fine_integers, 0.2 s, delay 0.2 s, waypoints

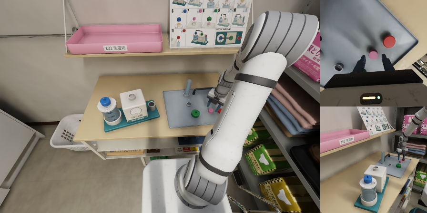R 470 -214 822, 0 0 -100, -70 -71 0, 48. Camera -1 146 1443, 62 -3 -78, -5 -100 0
46964,-21366,82224,29044,-11885,32,4752

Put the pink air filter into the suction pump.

46971,-21317,80584,29037,-11893,39,4052
